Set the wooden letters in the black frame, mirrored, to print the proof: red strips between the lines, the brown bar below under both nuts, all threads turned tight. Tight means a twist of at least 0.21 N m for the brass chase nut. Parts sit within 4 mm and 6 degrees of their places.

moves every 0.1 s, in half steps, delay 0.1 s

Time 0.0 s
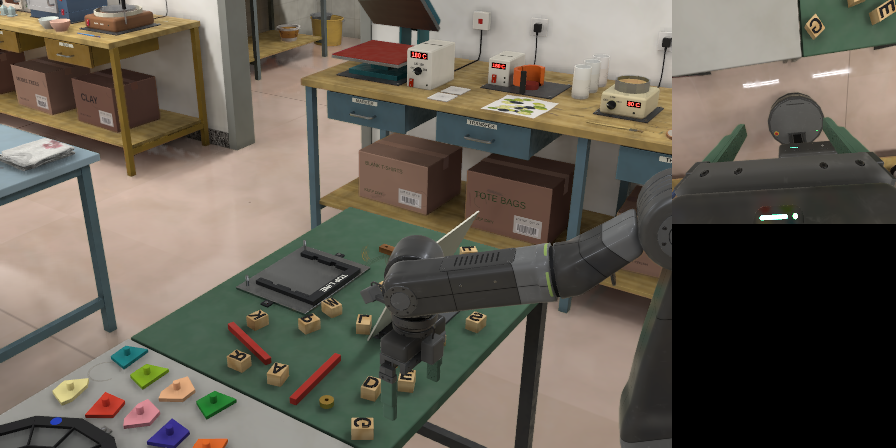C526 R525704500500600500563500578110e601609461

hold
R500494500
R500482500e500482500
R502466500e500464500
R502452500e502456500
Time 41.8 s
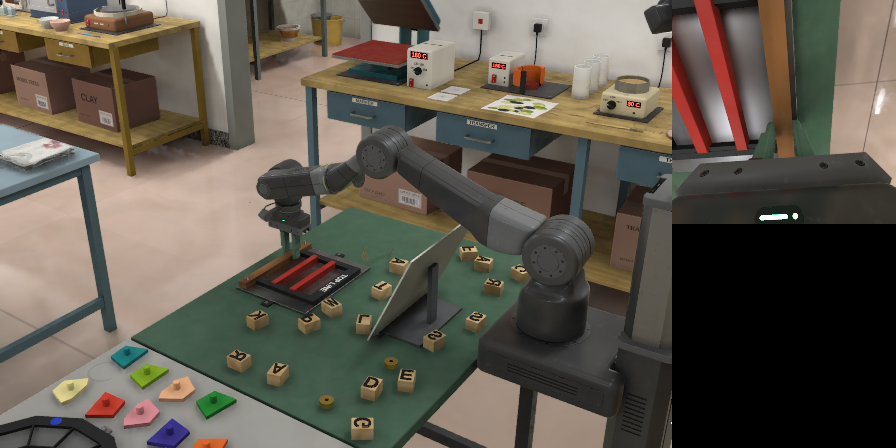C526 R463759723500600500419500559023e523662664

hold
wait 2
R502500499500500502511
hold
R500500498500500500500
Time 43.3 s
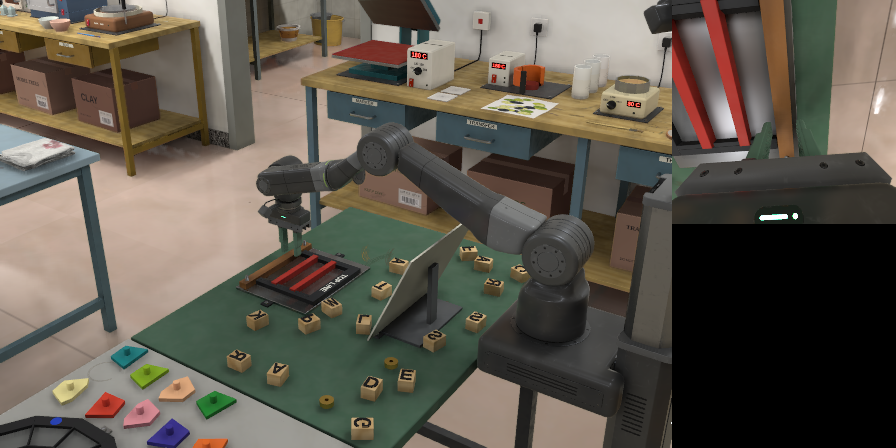C526 R463755723500600500419500559034e524661663

R517454448500512500500
R526478418500520500500
R533492391500528500500
R536498377500534500500
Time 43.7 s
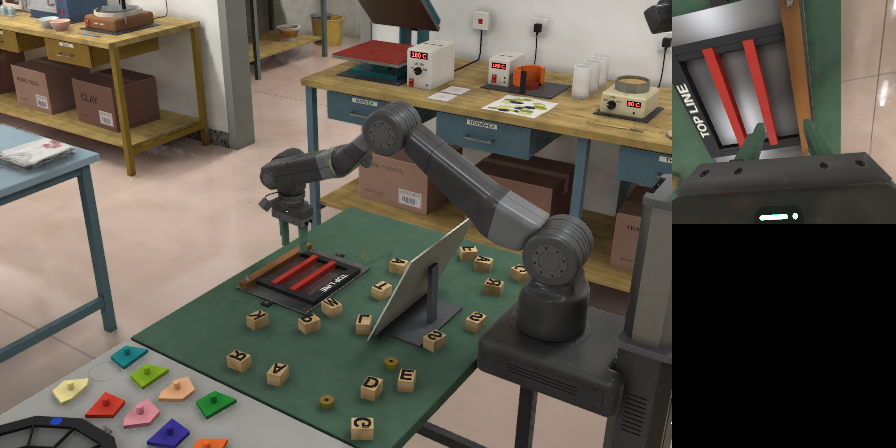C526 R467747710500600501427500568054e527646657

R538500369500534500500
R540500370500534500500
R540498370498534500500
R540498370498534500500
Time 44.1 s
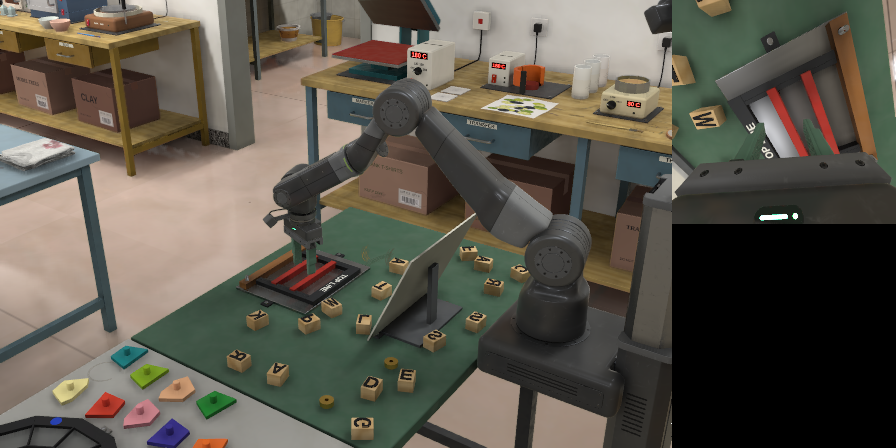C526 R475748682500600501447499585054e531630642

R540498370498534500500
R539498372498534500500
R538500371500536500500
R538500371500536500500
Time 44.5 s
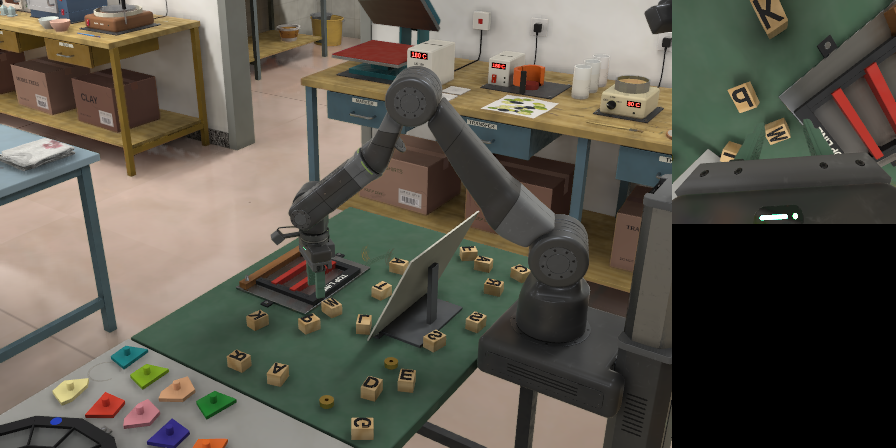C526 R483747654500600501470499595054e535619626

R540498370498534500500
R539498372498534500500
R541500372498534500500
R545498373498534500500
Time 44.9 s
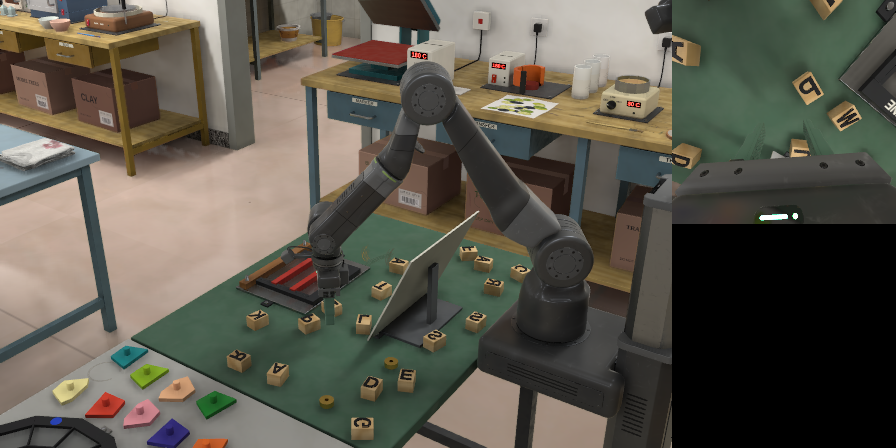C526 R492748622500600501499499600054e541612606

R553498377500536500500
R558498378500536502500
R560500381498534501500
R557500384498532500500
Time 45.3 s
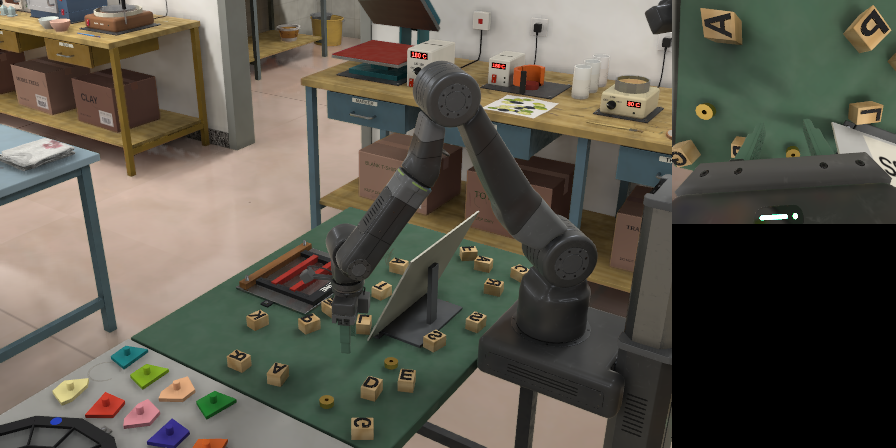C526 R504748595500600501525499597054e549608591

R549502401498528500500
R537506423498522500500
R523514454498514500500
R509520480
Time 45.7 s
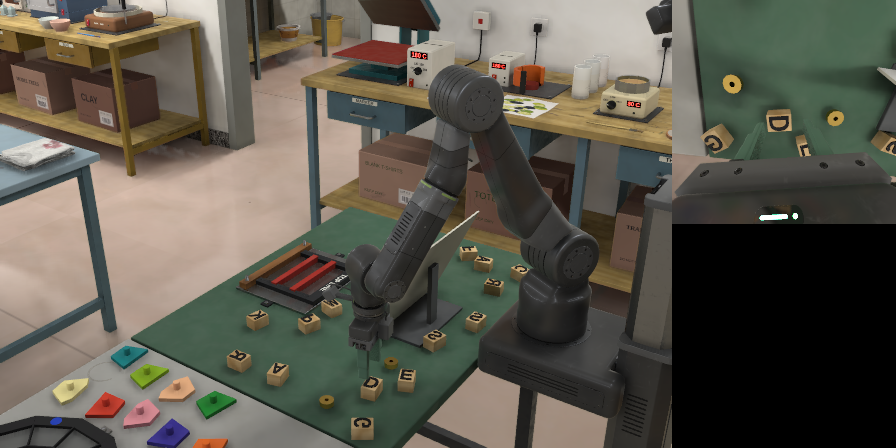C526 R512749579500600501540499592054e553607582

R503516497498502500500
R502510500
hold
hold
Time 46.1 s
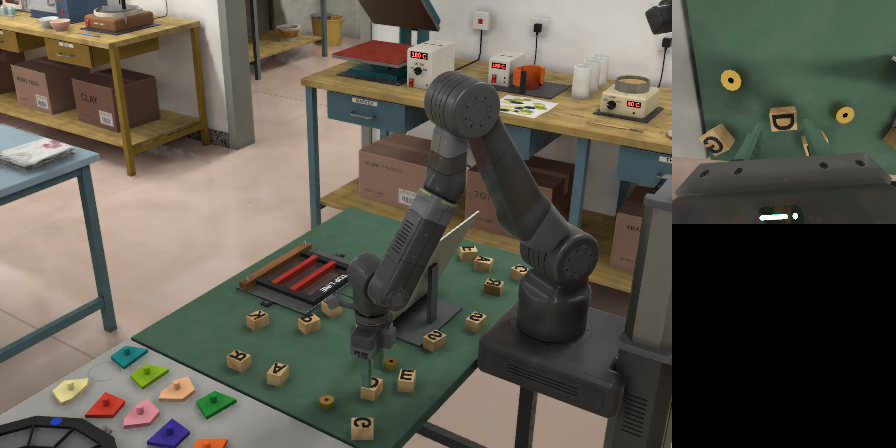C526 R512752577500600500542500591054e552609579

R500500502
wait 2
R502498500
hold
R503498503
hold
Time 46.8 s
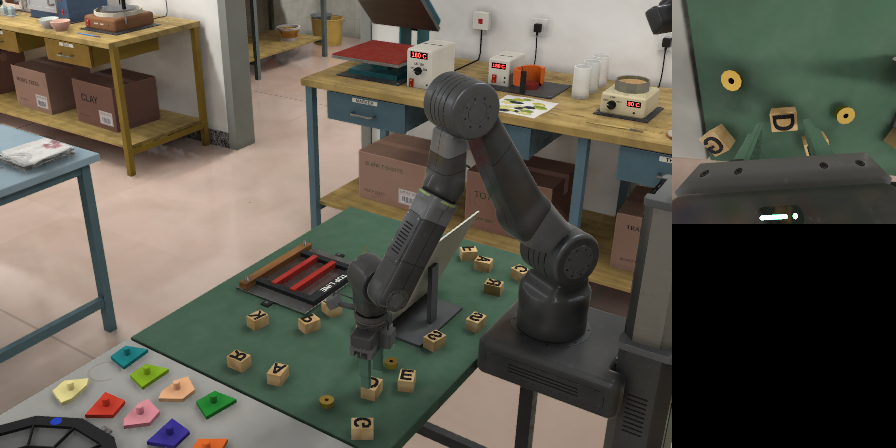C526 R512752577500600500542500591054e551610579

hold
hold
R500508500
R500516500
R500522500
